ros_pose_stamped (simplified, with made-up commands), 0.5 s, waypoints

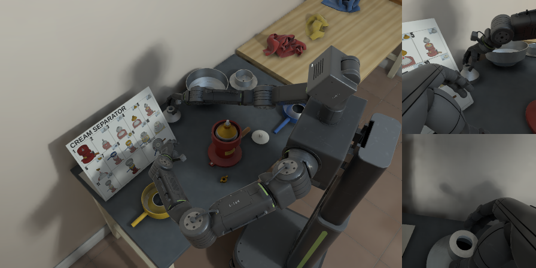R 731 -99 845, 29 36 -88, 83 -55 5, 47, tips 12 10 105, 20 69 105, 5 69 106, -8 34 55, -18 33 50. L 524 144 941, -23 -56 -79, -81 56 -17, 56, tips 12 -5 105, 20 -74 105, 6 -74 106, -9 -34 55, -18 -33 50. Base. Camera 44 787 2117, 30 -52 -80, -86 -50 0
right_pose: {position: {x: 0.7310, y: -0.0986, z: 0.8453}, orientation: {x: -0.852, y: -0.465, z: -0.223, w: 0.092}}
right_gripper: {position: 0.0467}
right_thumb: {thumb_x: 0.0121, thumb_y: 0.0098, thumb_z: 0.1047}
right_index: {index_x: 0.0201, index_y: 0.0692, index_z: 0.1052}
right_middle: {middle_x: 0.0048, middle_y: 0.0692, middle_z: 0.1056}
right_ring: {ring_x: -0.0081, ring_y: 0.0337, ring_z: 0.0550}
right_little: {little_x: -0.0179, little_y: 0.0326, little_z: 0.0497}
left_pose: {position: {x: 0.5238, y: 0.1435, z: 0.9412}, orientation: {x: 0.414, y: -0.852, z: 0.216, w: 0.238}}
left_gripper: {position: 0.0558}
left_thumb: {thumb_x: 0.0122, thumb_y: -0.0052, thumb_z: 0.1049}
left_index: {index_x: 0.0201, index_y: -0.0735, index_z: 0.1055}
left_middle: {middle_x: 0.0057, middle_y: -0.0737, middle_z: 0.1056}
left_ring: {ring_x: -0.0086, ring_y: -0.0341, ring_z: 0.0553}
left_little: {little_x: -0.0178, little_y: -0.0329, little_z: 0.0498}
base: {forward: 0.0000, left: 0.0000, turn_left: 0.000}

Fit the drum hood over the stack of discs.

right_pose: {position: {x: 0.7310, y: -0.0986, z: 0.8452}, orientation: {x: -0.852, y: -0.465, z: -0.223, w: 0.092}}
right_gripper: {position: 0.0344}
right_thumb: {thumb_x: 0.0126, thumb_y: 0.0139, thumb_z: 0.1038}
right_index: {index_x: 0.0201, index_y: 0.0608, index_z: 0.1052}
right_middle: {middle_x: 0.0058, middle_y: 0.0598, middle_z: 0.1057}
right_ring: {ring_x: -0.0082, ring_y: 0.0336, ring_z: 0.0550}
right_little: {little_x: -0.0174, little_y: 0.0328, little_z: 0.0491}
left_pose: {position: {x: 0.5240, y: 0.1435, z: 0.9410}, orientation: {x: 0.414, y: -0.852, z: 0.215, w: 0.237}}
left_gripper: {position: 0.0554}
left_thumb: {thumb_x: 0.0124, thumb_y: -0.0059, thumb_z: 0.1049}
left_index: {index_x: 0.0201, index_y: -0.0737, index_z: 0.1055}
left_middle: {middle_x: 0.0057, middle_y: -0.0729, middle_z: 0.1057}
left_ring: {ring_x: -0.0087, ring_y: -0.0339, ring_z: 0.0547}
left_little: {little_x: -0.0174, little_y: -0.0329, little_z: 0.0499}
base: {forward: 0.0001, left: -0.0001, turn_left: 0.000}
